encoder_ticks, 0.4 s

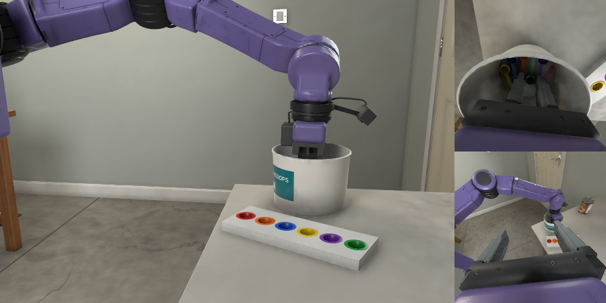R joints 139 66 72 141 98 30 10, 376 -14 343, 40 84 -38, 91 -42 2, 94. L joints 108 19 45 63 104 79 -3, 623 186 24, -2 -1 -100, -16 -99 1, 26. Torso joints 673. Camera 543 -497 262, -8 97 -24, 100 8 -1
3632,2798,2864,3655,3160,2388,2166,94,3272,2264,2560,2765,3233,2946,2018,26,673

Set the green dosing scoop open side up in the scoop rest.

3632,2797,2864,3655,3160,2387,2166,94,3271,2263,2560,2764,3233,2946,2017,22,673
